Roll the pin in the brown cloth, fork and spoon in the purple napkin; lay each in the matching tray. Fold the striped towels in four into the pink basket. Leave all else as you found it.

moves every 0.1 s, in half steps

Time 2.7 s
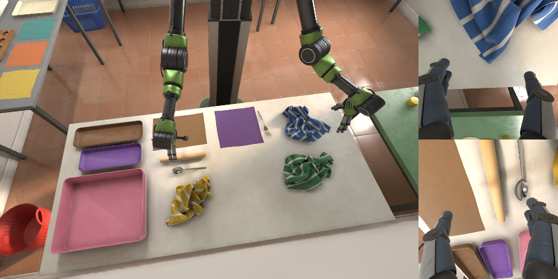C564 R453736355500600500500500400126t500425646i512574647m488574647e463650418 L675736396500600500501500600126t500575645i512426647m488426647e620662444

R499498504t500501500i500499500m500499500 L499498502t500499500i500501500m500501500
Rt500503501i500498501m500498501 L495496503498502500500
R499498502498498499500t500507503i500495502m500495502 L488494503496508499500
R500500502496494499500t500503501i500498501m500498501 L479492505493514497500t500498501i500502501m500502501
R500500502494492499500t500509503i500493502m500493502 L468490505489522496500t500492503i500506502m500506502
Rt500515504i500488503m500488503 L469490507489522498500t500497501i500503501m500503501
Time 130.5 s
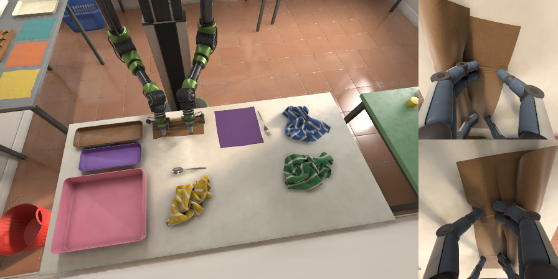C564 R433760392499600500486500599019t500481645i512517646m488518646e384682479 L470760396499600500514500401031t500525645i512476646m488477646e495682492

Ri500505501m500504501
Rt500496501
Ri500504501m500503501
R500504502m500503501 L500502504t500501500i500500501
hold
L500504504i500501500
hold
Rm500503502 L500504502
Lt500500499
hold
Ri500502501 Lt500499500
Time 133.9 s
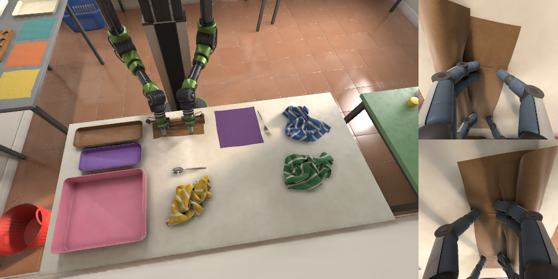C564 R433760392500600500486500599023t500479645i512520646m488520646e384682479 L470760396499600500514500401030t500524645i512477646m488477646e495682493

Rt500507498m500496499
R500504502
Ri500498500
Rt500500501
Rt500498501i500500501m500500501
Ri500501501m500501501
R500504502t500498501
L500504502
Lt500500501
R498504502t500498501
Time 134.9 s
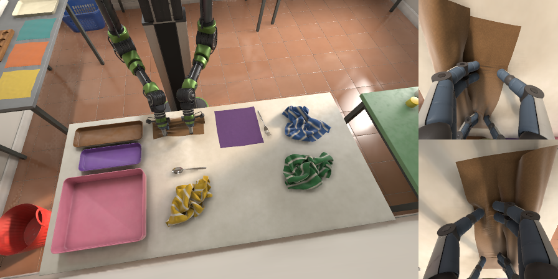C564 R433760392499600500486500599015t500484644i512516646m488516645e384682479 L470760396499600500514500401030t500524645i512477646m488477646e495682492

hold
Li500500501
Ri500502501 L500502504
Rt500497501m500502501
Lt500501500
L500504502t500501500
Rt500497501i500502501
R500502502t500496501i500503501m500502501
R500504502
Rt500496501 Li500499500
Ri500503501m500503501
R498504502t500497501 Lt500501500
Rm500503502
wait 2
R498504504t500498501i500502501
hold
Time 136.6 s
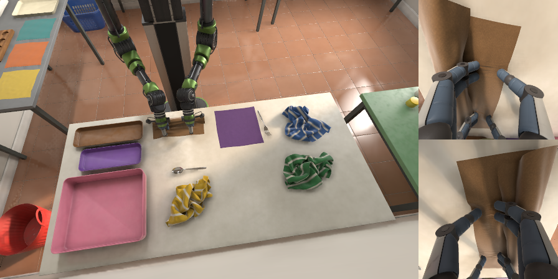C564 R433760392500600500486500599021t500480646i512519647m488517647e384682479 L470760396499600500514500401030t500524645i512477647m488477646e495682492

hold
R498504502t500499501m500503501
Ri500501501
hold
Rt500499500m500503501
Rt500499500
R498504502t500500499i500500501
Ri500500501 L500504502
Rt500501500i500500499
Rt500501500i500500499m500502500
R500502502
R500502502
hold
R498504502
L500502504
Rm500501501
hold
L500504502
hold
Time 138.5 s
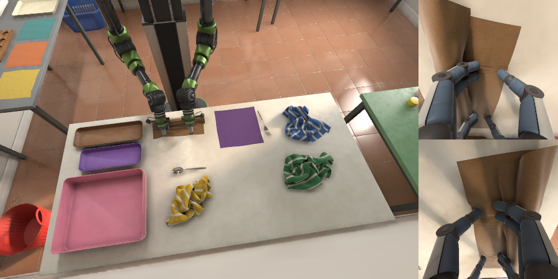C564 R433760392500600500486500599021t500481645i512518646m488519647e384682479 L470760396499600500514500401031t500525645i512477647m488477646e495682493

Rm500500501
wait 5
Rt500501500
hold
R500502502 L500502502
hold
L500504502
R498504502t500499500
Rm500501500
hold
hold
hold
L500502502
Rt500501500i500498500m500499500
Rt500505498i500497499m500497499 L500504502
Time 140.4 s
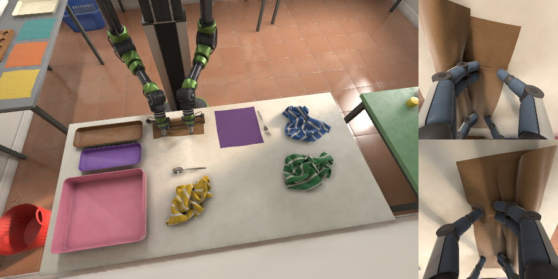C564 R433760392500600500486500599019t500481645i512518646m488518646e384682479 L470760396499600500514500401031t500524645i512477647m488477646e495682493

Rt500510497i500492498m500492498
Rt500514495i500490497m500489497
R500502500t500510496
R500502500t500505499m500495499
R500502500t500499502i500499501m500500501 L500502502
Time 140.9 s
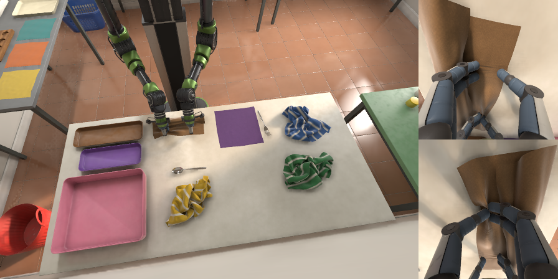C564 R432761392499600500486500599000t500494641i512508644m488508644e384682479 L470760396499600500514500401031t500524645i512477647m488477646e495682493

R500504502t500497503i500502502m500502502
R500506502t500496502
Rt500497502 L500504502
R500506502t500497502m500503502
R498504502t500496502i500503502
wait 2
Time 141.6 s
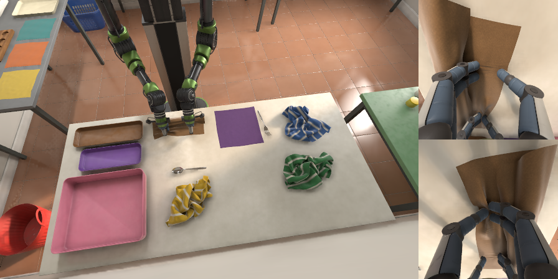C564 R433761392500600500486500599001t500491644i512509645m488509645e385682479 L470760396499600500514500401031t500524645i512477647m488477646e495682492

hold
R498504504
L500502502
hold
hold
L500504502
hold
hold
hold
hold
L500502502
hold
L500504502
hold
hold
hold
L500502502
hold
L500504502
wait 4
L500502502
hold
hold
L500504502
hold
hold
hold
Rt500498501
hold
L500502502
hold
L500504502
hold
hold
hold
Ri500502501m500502501
Rt500497501i500503501m500503501 L500502502
Rt500495501i500504501m500504501
Ri500505501m500505501 L500504502
Rt500495501m500505501
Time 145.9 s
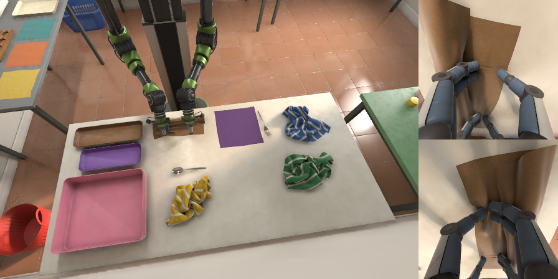C564 R433760392499600500486500599005t500489644i512511646m488510646e384682479 L470760396499600500514500401031t500524645i512477647m488477646e495682492

R498504504t500495501i500504501m500505501
Rt500495501i500504501
Rt500496502m500504502 L500502502
R500504502t500496502i500504502m500504502
Rt500500501i500500501m500501500 L500504502
Rt500504499i500496499m500497499
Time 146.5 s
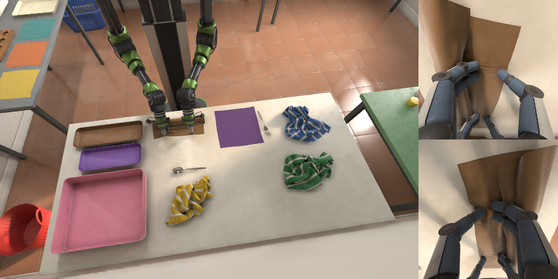C564 R433760392499600500486500599012t500485645i512514647m488514646e384682479 L470760396499600500514500401031t500524645i512477647m488477646e495682492

R498504504t500505498i500495498m500496498 Lt500500501
Rt500503499i500497499m500497499
R498502502m500499500
Rt500498501i500501501m500501501
R500504502 L500502504i500501500
hold
Rt500498501 L500504504t500501500
Lt500501500
Ri500502501
Rt500497501 Lt500501500
R498502502 Li500499500
hold
R498504502
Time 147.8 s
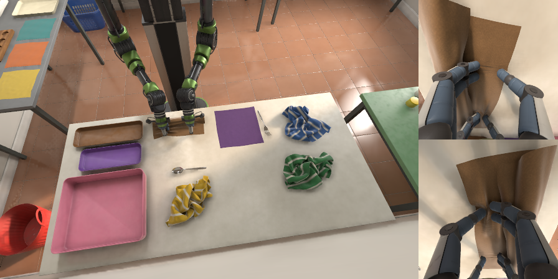C564 R433760392499600500486500599007t500487644i512511646m488512646e384682479 L470760396499600500514500401030t500524646i512477646m488477646e495682493

Rm500501501 Lt500501500
hold
hold
R500504502
hold
hold
L500504502
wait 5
R498502502 L500502502
Li500498501
R500504502
L500504502
hold
hold
hold
L500502502
hold
hold
R498502502 L500504502
hold
R498504502
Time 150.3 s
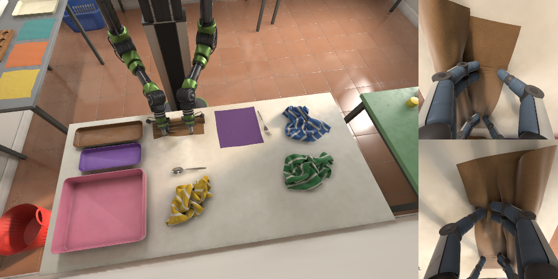C564 R433760392499600500486500599008t500486645i512511646m488511646e384682479 L470760396499600500514500401030t500524646i512477647m488477646e495682492

Lt500500501
L500502504i500498501
hold
Rt500500501i500500501
Rt500505499i500497499m500497499 L500504502
Rt500510496i500493497m500493497
Rt500512495i500491497m500491497 Li500499500
R500502502t500507497i500494498m500494498 Lt500501500
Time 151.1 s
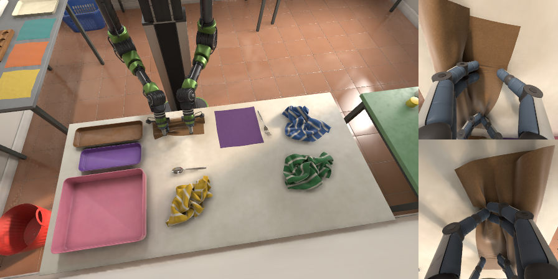C564 R432761392499600500486500599000t500494642i512506644m488507644e384682479 L470760396499600500514500401031t500524646i512476647m488477646e495682493

Rt500502500i500497500m500497500
R500502502t500500501i500499500m500499500
Rt500499501i500500501m500500501 L500502504t500501500
R500504502t500498501i500501501m500501501
Ri500502501 Li500501500
Rt500497501m500502501 L500504502
hold
Rt500497502
R500502502t500497502i500503502m500503502
hold
R498504502
hold
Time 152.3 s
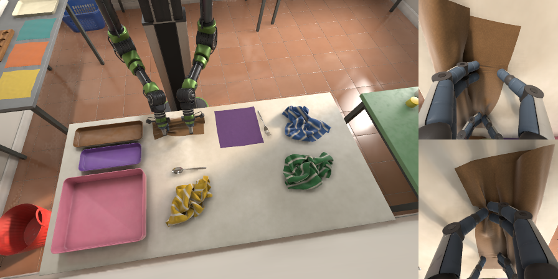C564 R433760392499600500486500599000t500491644i512507646m488508646e384682479 L470760396499600500514500401031t500525646i512476647m488477646e495682493

Rm500501501
R498504502
Lt500500499
Ri500501501 L500502502
hold
L500502502
Lt500500501
R498502502 L500504502
hold
R498504502
hold
L500502502
hold
L500504502
hold
hold
R498502502
hold
R500504502
Lt500501500
hold
L500502502
hold
L500504502
R498502502
Li500499500
R498504502 Lt500501501
hold
L500502502
hold
L500504502
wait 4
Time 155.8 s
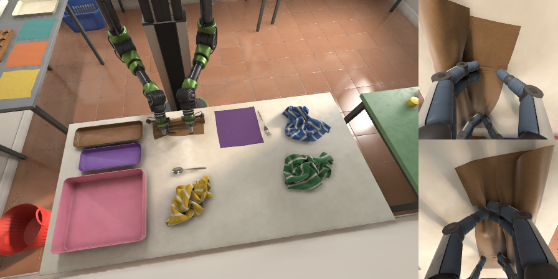C564 R433760392499600500486500599000t500491645i512507646m488508646e384682479 L470760396499600500514500401030t500524645i512477646m488477646e495682493

Lt500502500
hold
Ri500502501m500502501
Ri500503501 Li500500501
Lt500502501
Rt500498501m500503501
Ri500504501
Rm500504501
Rt500497501i500504501
L500502502
Rm500503501
Rt500497502i500503501 L500504502
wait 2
R500504502 Lt500501500
Li500499500
R500504502t500497501
hold
Ri500501500
Rm500500501
R498502502t500497501i500500501
Ri500499500 Lt500500501
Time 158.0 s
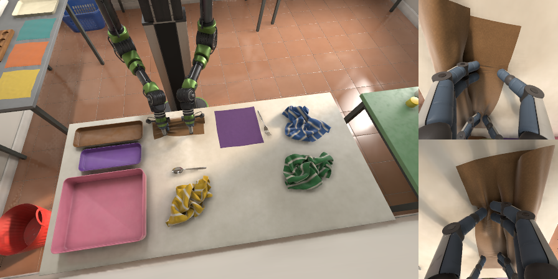C564 R433760392499600500486500599005t500489646i512511647m488510647e384682479 L470760396499600500514500401031t500525645i512477647m488477646e495682493

R498504502t500497501
Ri500499499
hold
Ri500499500 Lt500501500
Rt500498500m500501500
R500502502m500500499
Rt500499500
R500502502
R500504500
Lt500500499
hold
Rt500499501 L500502502
R498502502 L500502502
Rt500499501i500501500
R498504502t500499501 L500504502
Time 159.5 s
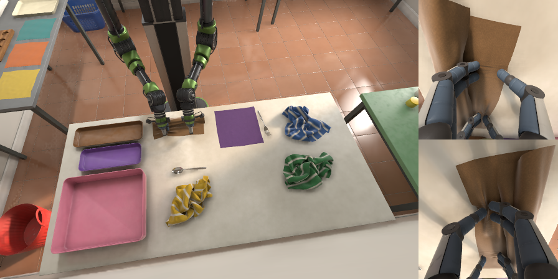C564 R433760392499600500486500599003t500489645i512510646m488510646e384682479 L470760396499600500514500401030t500524645i512477646m488477646e495682492

Lt500500501
Rt500499501
L500502502
hold
hold
L500504502
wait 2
Rt500498501
hold
Lt500501501
hold
L500502502
Rt500504500i500496500m500497500 Lt500502500
Rt500505500i500495500m500496500 L500504504
Rt500505500
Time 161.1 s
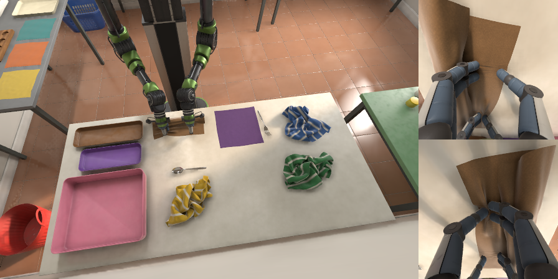C564 R433760392499600500486500599000t500492645i512508647m488508646e384682479 L470760396499600500514500401030t500524645i512477647m488477646e495682493

Rt500505500i500495500m500496500
Rt500505500i500495500m500496500
Rt500501500i500495500m500495500
R498504504i500494499m500494499
Rt500503499i500497499m500498499
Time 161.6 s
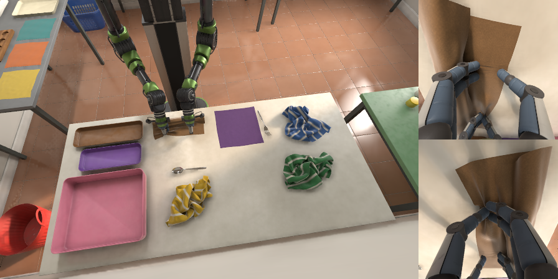C564 R433760392499600500487500599000t500493646i512504648m488505647e384682479 L470760396499600500514500401031t500525645i512477646m488477646e495682493

Rt500509496i500494497m500495497 Li500499501
R500504502t500515493i500490495m500491495
Rt500518491i500487493m500487494
hold
hold
hold
Li500498501
hold
Lt500500501
R498504502
hold
hold
Li500498500
L500504502
hold
Lt500501500
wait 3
Li500500501
Lt500502500
hold
hold
L500502502
hold
Li500499500
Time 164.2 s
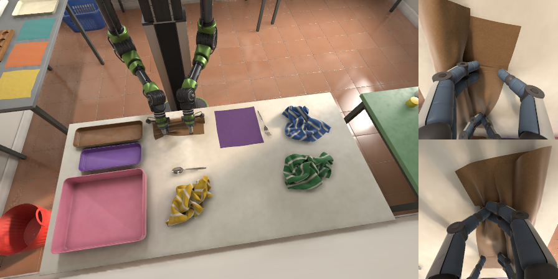C564 R433760392499600500486500599000t500495646i512505647m488505647e384682479 L470760396499600500514500401031t500525645i512476647m488477646e495682492

L500504502
Lt500499500
hold
hold
Li500501500
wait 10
Lt500499500
hold
hold
hold
hold
hold
hold
hold
Lt500500501
hold
hold
hold
hold
hold
Lt500501500
hold
hold
hold
Lt500501500
Li500499500
hold
hold
hold
hold
Lt500501500
hold
hold
Li500499501
L500504502
hold
Lt500501501
Li500498501
hold
L500502502
hold
hold
L500504504
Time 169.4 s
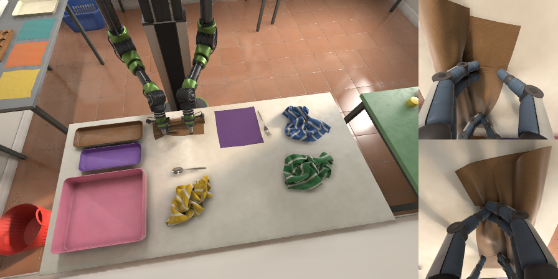C564 R433760392499600500486500599000t500495646i512505647m488505647e384682479 L470760396499600500514500401030t500524646i512477647m488477646e495682492

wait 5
L500502502
hold
L500504502
hold
hold
Lt500501500
hold
L500502502
Li500498500
hold
L500504502
Lt500501500
Li500499500
hold
hold
hold
Li500500501
hold
hold
hold
hold
L500502502
hold
hold
L500504502
hold
hold
hold
L500502502
hold
Li500501500
L500504502t500500501
hold
hold
hold
Li500499500
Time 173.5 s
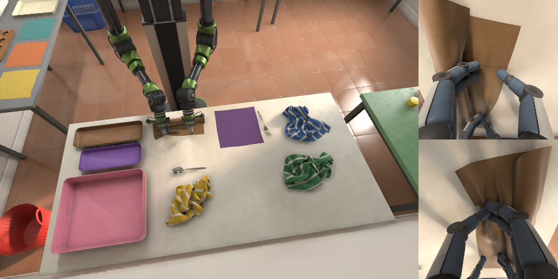C564 R433760392499600500486500599000t500495646i512505647m488505647e384682479 L470760396499600500514500401030t500524646i512477647m488477646e495682493

hold
hold
Lt500501500
L500502504
hold
L500504504
Lt500501500
hold
hold
L500504502
hold
hold
hold
hold
Li500499501
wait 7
Lt500500501
hold
hold
hold
hold
hold
Lt500501500
hold
hold
L500500500t500503500i500497500m500498500
L502500500t500505500i500495500m500496500
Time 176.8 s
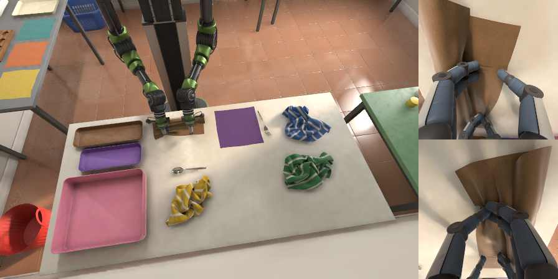C564 R433760392499600500486500599000t500495646i512505647m488505647e384682479 L470760396499600500514500401031t500524646i512477647m488477646e495682492

L502498498t500505500i500494500
L502496498502500498500t500505500m500498500
hold
Lt500501500i500501500
L500498502500500500500t500498500
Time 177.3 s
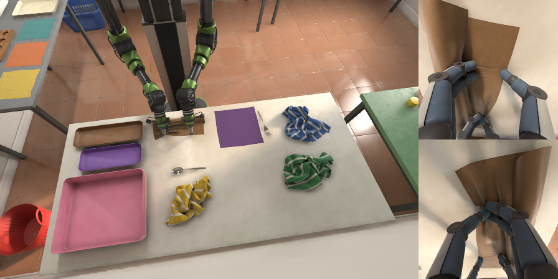C564 R433760392499600500486500599000t500495646i512505647m488505647e384682479 L471760396500600501514501401040t500530646i512472647m488474646e495682492

Li500502500
hold
hold
L498502500
L498504500498500500500
hold
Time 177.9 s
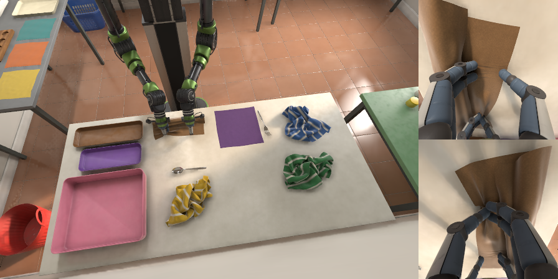C564 R433760392499600500486500599000t500495646i512505647m488505647e384682479 L470760396500600500514500401037t500528646i512473647m488474646e495682492

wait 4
L500502500
L500504500
hold
hold
hold
Lt500494498i500504499m500504499
L498502502t500489497i500509498m500508498
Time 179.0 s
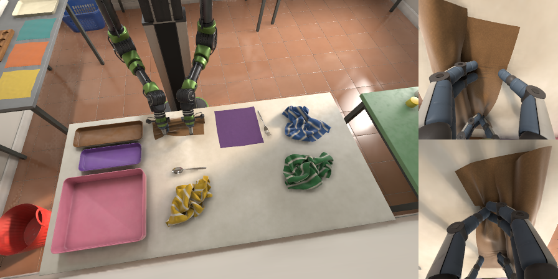C564 R433760392499600500486500599000t500495646i512505647m488505647e384682479 L470760395500600500514500401033t500525645i512475646m488475646e495682492

Lt500485495i500511497m500511497
L500502502t500489497i500509498m500509498
Lt500507503i500496502m500496502
L500502502t500509504i500495502m500495502
L500504502m500495502
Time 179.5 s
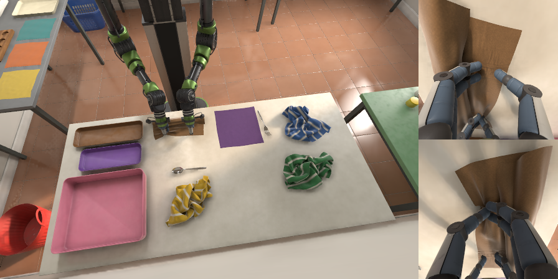C564 R433760392499600500486500599000t500495646i512505647m488505647e384682479 L470760395500600500514500401022t500520644i512480645m488480645e495682492

Lt500505502i500496502m500496502
Lt500505502i500495502m500496502
L500504502t500506502
Lt500506502i500494502m500495502
Lt500507502
Li500494502m500494502
Lt500507502i500493502
Lt500508501m500494502
Li500493502
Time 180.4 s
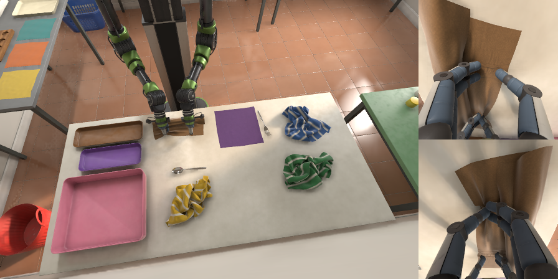C564 R433760392499600500486500599000t500495646i512505647m488505647e384682479 L470760395500600500514500401026t500522645i512479646m488479646e495682491

Lt500499500i500500501m500500501
L500504504t500492498i500504499m500504499
Lt500486497i500509498m500508498
Lt500485495i500511497m500510497
Lt500492497i500507498m500507498
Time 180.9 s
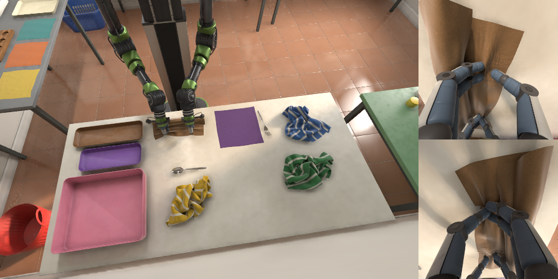C564 R433760392499600500486500599000t500495646i512505647m488505647e384682479 L470761395500600500514500401008t500511642i512486645m488486645e495682491

L500502502t500498500i500503500m500503500
L500502502m500500501
L500502502t500505503i500497502m500497502
L500504502t500507503i500495502m500495502
Lt500508502i500494502m500494502
Lt500505502i500496502m500496502
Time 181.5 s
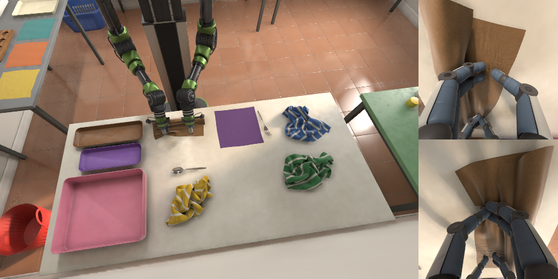C564 R433760392499600500486500599000t500495646i512505647m488505647e384682479 L470760395500600500514500401010t500513644i512487645m488487645e495682491

Lt500505502m500496502
Lt500504502
L500504504t500499500i500500501m500500501
Lt500494498i500504499m500504499
Lt500489496i500508498m500508498
hold
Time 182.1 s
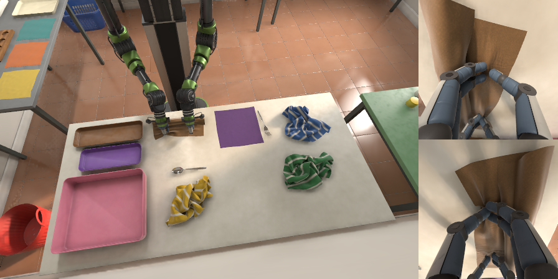C564 R433760392499600500486500599000t500495646i512505647m488505647e384682479 L470761396500600500514500401000t500508642i512491644m488491644e495682492

Lt500494498
Lt500496499i500504499m500504499
Lt500498500
L500502500t500500501i500501500m500501500
Lt500502502i500499501m500499501
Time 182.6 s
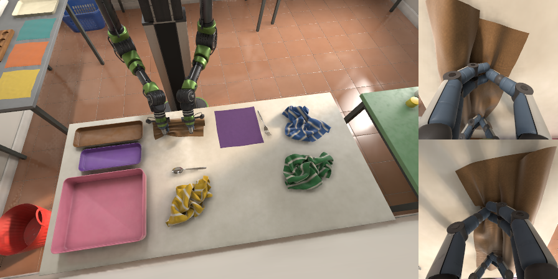C564 R433760392499600500486500599000t500495646i512505647m488505647e384682479 L470761395500600500514500401000t500505642i512494644m488494644e495682492

Lt500503502i500498501m500498501
L500504502t500504502i500497502m500498502
Lm500497502
Lt500504502i500497502
L500504504t500500501i500499501m500499501
Lt500498499i500501500m500501500
L500504504t500494498i500504499m500504499
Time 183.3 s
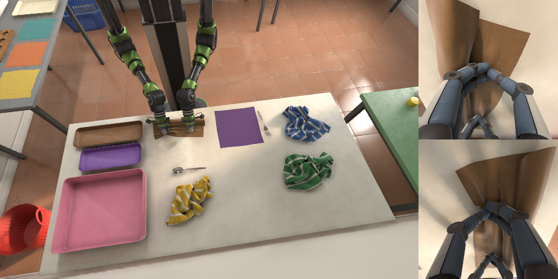C564 R433760392499600500486500599000t500495646i512505647m488505647e384682479 L470761395500600500514500401000t500506643i512494644m488494644e495682491

Lt500491495i500507497m500507497
L500502502t500491496m500507498
Li500506498
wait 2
Li500506498m500506498
Lt500493497
hold
L500500502
R498500504 L500498502t500492496
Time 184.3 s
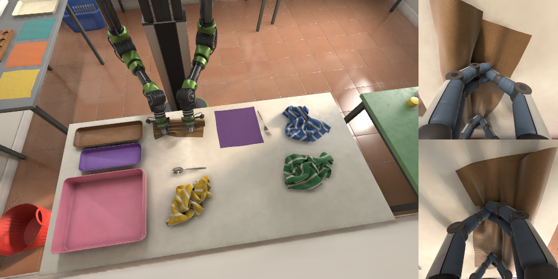C564 R433760392499600500486500599000t500495646i512505647m488505647e384682479 L470761395500600500514500401000t500503642i512496644m488497644e495682492

R498498504 L500494502m500506497
R498494504 L500492502i500506497
R500492502 L500488502
R500488502 L498486502
R500488502 L498486502
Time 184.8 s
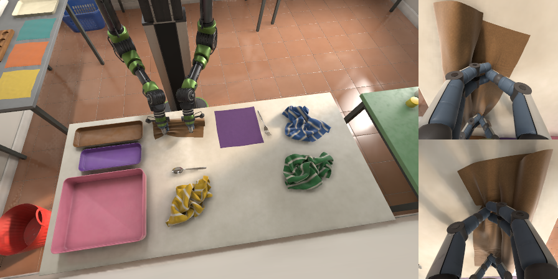C564 R432759393499600500487500599000t500495646i512505647m488505647e384682480 L470759396500600500514500401000t500503642i512497644m488497644e495682492

R500490502 L500488502
L500492502
R500496502
hold
Lt500496498i500503499m500504499
Lt500502501i500499501m500499501
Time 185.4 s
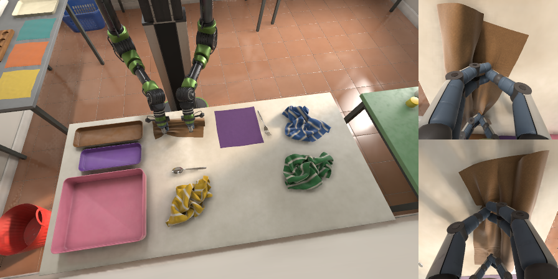C564 R432758393499600500486500599000t500495646i512505647m488505647e384682480 L470758396500600500514500401000t500503642i512497644m488497644e495682493

Lt500503502i500497502m500498502
Li500498501m500498501
Rm500491495
hold
Lt500502500i500499500m500499500
L500498500t500506501i500495501m500495501
L500498498t500507501i500493501m500493501
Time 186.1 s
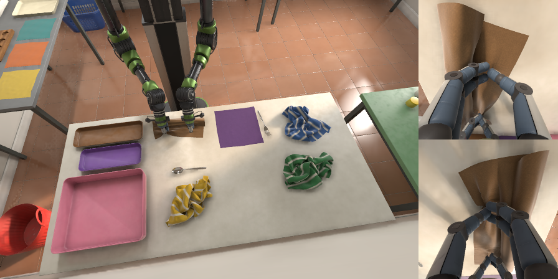C564 R432758393499600500486500599000t500497645i512505647m488502646e384682480 L470758396500600500514500401000t500508644i512493646m488493646e495682493

Lt500508501i500492501m500492501
L502500496t500506500i500493500m500493500
L502500496t500506500i500494500m500494500
L502500496502500500500t500505500i500495500m500495500
L500498496t500506500i500494500m500494500
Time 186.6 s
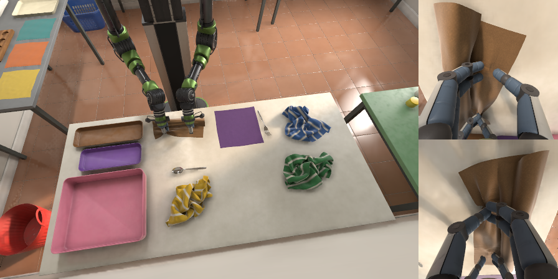C564 R432758393499600500486500599000t500497645i512505647m488502646e384682480 L471758395500600500514500401017t500518645i512483646m488484647e495682492

hold
L500500498t500505500i500495500m500495500
L502500498502500500500
L502500496t500504500i500496500m500496500
L502498496
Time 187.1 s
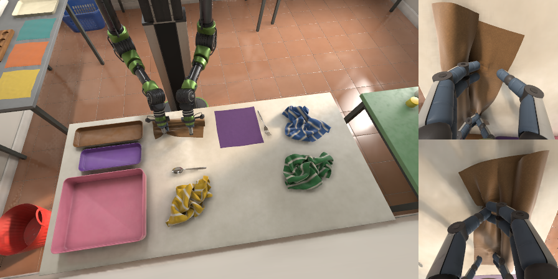C564 R432758393499600500486500599000t500497645i512505647m488502646e384682480 L471758394500600502514502401030t500524645i512477647m488477647e495682490

L500498496t500503500i500497500m500497500
L500498496502500500500
L500500496t500502500i500498500m500498500
L502502496502500502500m500498500
L502506498
